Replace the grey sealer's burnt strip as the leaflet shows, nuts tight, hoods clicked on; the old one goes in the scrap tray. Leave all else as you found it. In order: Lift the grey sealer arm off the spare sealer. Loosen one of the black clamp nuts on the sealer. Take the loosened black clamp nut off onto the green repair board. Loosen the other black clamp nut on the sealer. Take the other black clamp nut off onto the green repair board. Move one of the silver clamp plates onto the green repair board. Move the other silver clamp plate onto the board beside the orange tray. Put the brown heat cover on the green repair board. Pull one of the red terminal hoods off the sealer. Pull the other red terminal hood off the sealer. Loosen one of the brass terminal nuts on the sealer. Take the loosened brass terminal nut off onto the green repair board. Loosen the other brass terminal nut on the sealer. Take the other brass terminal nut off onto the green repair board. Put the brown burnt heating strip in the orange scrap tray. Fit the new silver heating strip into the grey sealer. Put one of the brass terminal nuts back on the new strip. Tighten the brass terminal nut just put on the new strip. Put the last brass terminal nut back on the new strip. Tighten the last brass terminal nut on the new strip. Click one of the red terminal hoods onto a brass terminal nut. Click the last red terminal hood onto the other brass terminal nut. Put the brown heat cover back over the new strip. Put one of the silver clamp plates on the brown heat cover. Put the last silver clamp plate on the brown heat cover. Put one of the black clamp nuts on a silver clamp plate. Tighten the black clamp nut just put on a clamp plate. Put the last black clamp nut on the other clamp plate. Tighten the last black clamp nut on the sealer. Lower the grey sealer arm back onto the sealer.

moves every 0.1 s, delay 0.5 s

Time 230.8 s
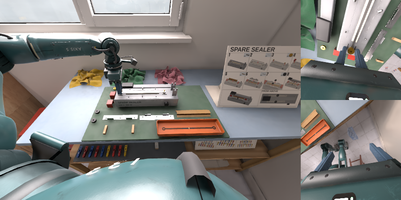C545 R605536280500600501595500469110e630515218 L463589358499600500523500403027e401526317 E518545

L500500500500447500500e501496500
L500500500500446500500
L500500500500447500500
L500500500500448500500
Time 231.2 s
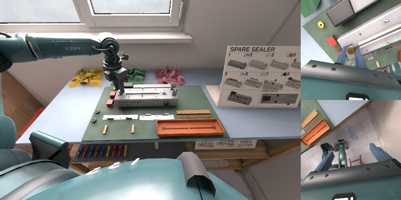C545 R605536280500600501595500469110e630515218 L463589358499600500584501445027e401524317 E518545

L500500500501451500500e500496499
L500500500501469500500
L500500500500488500500
hold
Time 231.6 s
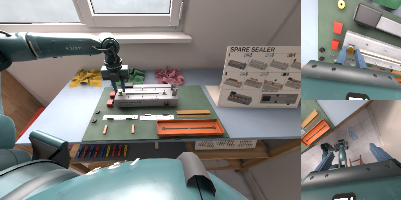C545 R605536280500600501595500469110e630515218 L463589358499600500598501520027e401524317 E518545

L500500500500500500473
hold
hold
hold
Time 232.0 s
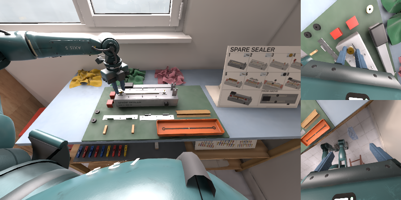C545 R605536280500600501595500469110e630515218 L463589358499600500566500575027e401523317 E518545

hold
hold
L500500500500522500500
L500500500500543500500
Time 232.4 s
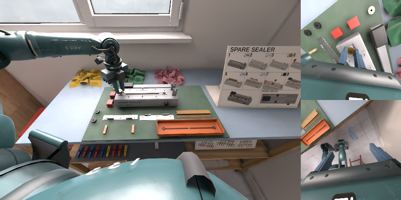C545 R605536280500600501595500469110e630515218 L463589358499600500565501576020e401523317 E518545

L500500500500551500500
L500500500499551500500e500500500
L500500500499553500500
L500500500500552501500
L500500500500553500500
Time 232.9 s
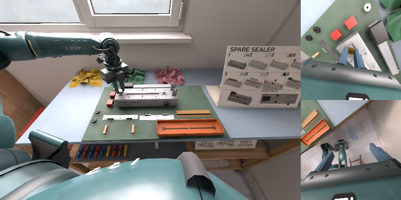C545 R605536280500600501595500469110e630515218 L463589358499600500580501561020e401523317 E518545

L500500500500553500500
L500500500500553500500e500501500
L500500500500553501500
L500500500500553501500
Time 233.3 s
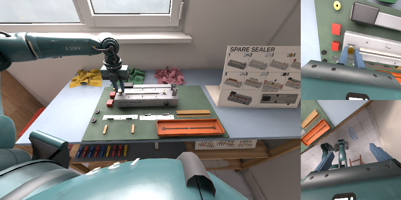C545 R605536280500600501595500469110e630515218 L463589358499600500599501490020e401524317 E518545

L500500500499550501500
L500500500499540500500e500499500
L500500500500529500500
L500500500500522500500
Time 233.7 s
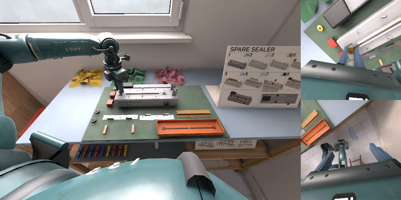C545 R605536280500600501595500469110e630515218 L463589358499600500564501423019e400525317 E518545

L500500500500521500500
L500500500500521500500
L500500500500522500500
L500500500500521500500
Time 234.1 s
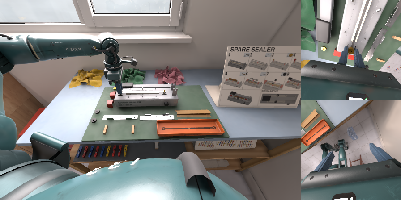C545 R604536280500600501595500469110e630515218 L463589358499600500505500400019e400526317 E518545

L500500500500520500500
L500500500500515500500
L500500500500511500500
L500500500500508500500
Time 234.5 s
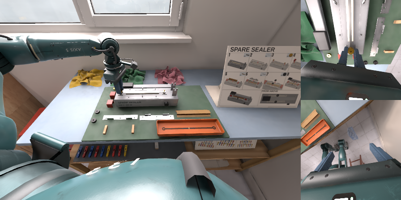C545 R605536280500600501595500469110e630515218 L463589358499600500474500404019e400526317 E518545

L500500501500507500500
L500500501500507500500
L500500501500508500500
L500500500500508500500
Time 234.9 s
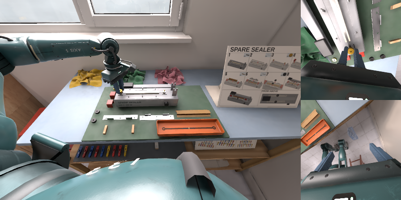C545 R605536280500600501595500469110e630515218 L463589358499600501449500414019e400527317 E518545

L500500500500508500500
L500500500500498500500
hold
hold
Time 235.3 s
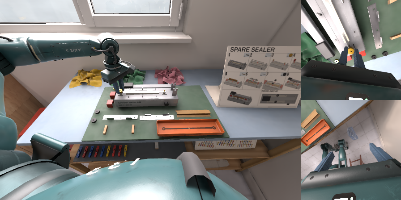C545 R605536280500600501595500469110e630515218 L463589358499600500442500419019e400527317 E518545

hold
hold
L500500500500499500510
hold
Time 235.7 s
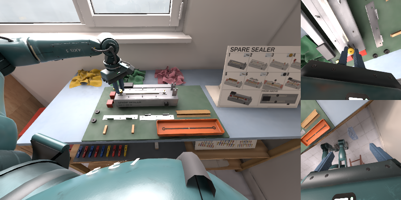C545 R605536280500600501595500469110e630515218 L463589358499600500439500421019e400528317 E518545

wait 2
L500498500
L500494501500499500500
L498488504500494500500
L494482509500483500500
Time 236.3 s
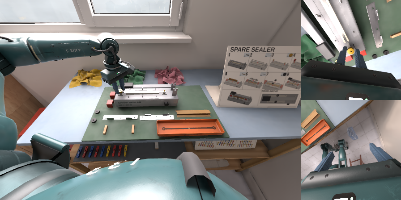C545 R605536280500600501595500469110e630515218 L463589358499600500440500420029e400528317 E518545

L489481517500471500500
L484488526500458500500
L481498532500449499500e505497503
L480511533500445499500e506501505
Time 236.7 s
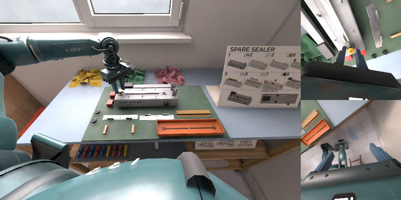C545 R605536280500600501595500469110e630515218 L463588358499600500440500420029e400527317 E518545

L481520531500445500500e507504506
L482529527500445500500
L484532524501448500500
L487531520501456500500
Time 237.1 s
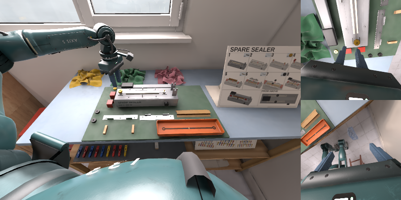C545 R605536280500600501595500469110e630515218 L458581365499600500476500403029e400526317 E518545

L491524515500468500500
L495515508500482501500
L498507503501492501500
L499503501501498500500
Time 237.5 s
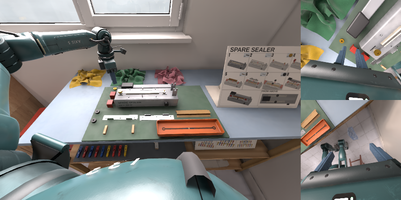C545 R605537280500600501595500469110e630515218 L451589378500600499554499416029e404527319 E518545

hold
L500500500
hold
hold
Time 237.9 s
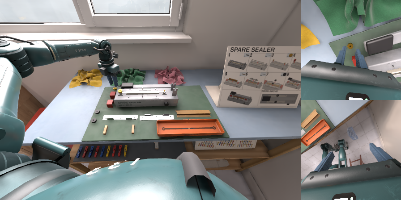C545 R605537280500600501595500469110e630515218 L446600385500600499588500452029e406531322 E518545

hold
hold
L500504500
L500508500
L500513500
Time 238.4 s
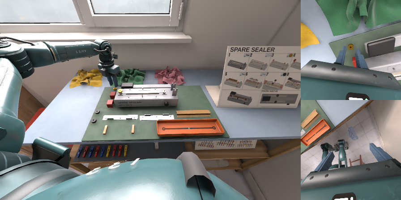C545 R605537280500600501595500469110e630515218 L446600385500600500588500453029e406532322 E518545

L500515501
L500513500
L500507500
L501503500
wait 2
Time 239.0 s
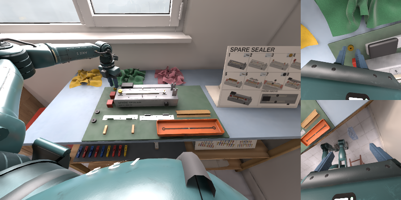C545 R605537280500600501595500469110e630515218 L446603385500600500588500453029e407533322 E518545

L500500500500501500471
hold
L500500500500500500500
hold
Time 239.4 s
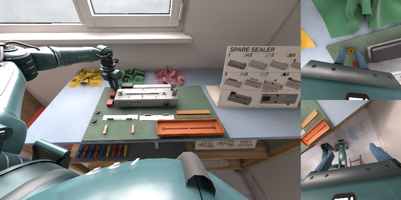C545 R605537280500600501595500469110e630515218 L446607385500600500588500453029e407534323 E518545

hold
hold
hold
hold
